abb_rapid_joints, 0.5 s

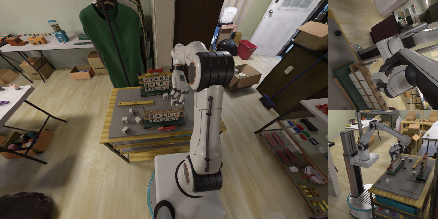R joints 1 29 86 -47 141 99, 498 29 242, -14 38 -91, -96 -29 2, 21, tips 22 46 176, 34 88 178, 9 89 177, -14 61 79, -31 59 72. Torso joints 540. Base. Head -6 53. Camera 16 149 798, 60 -6 -80, -11 -99 0
MoveAbsJ [1.1,28.8,85.6,-47.5,140.7,99.1], vmax, fine, tool0;
g_MoveTo 21.1;
Set_thumb [21.5,46.0,176.3];
Set_index [33.6,88.1,177.8];
Set_middle [8.8,88.7,177.5];
Set_ring [-14.2,61.1,79.3];
Set_little [-31.1,59.3,72.0];
Set_torso [539.6];
Set_base [0.0,0.0,0.0];
Set_head [-6.2,53.0];

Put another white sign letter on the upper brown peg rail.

MoveAbsJ [8.0,26.2,92.1,-34.7,132.7,113.1], vmax, fine, tool0;
g_MoveTo 6.5;
Set_thumb [25.5,71.9,167.5];
Set_index [31.7,74.0,173.1];
Set_middle [8.1,76.9,172.5];
Set_ring [-14.4,61.5,78.9];
Set_little [-30.3,58.9,72.2];
Set_base [0.0,0.2,0.0];
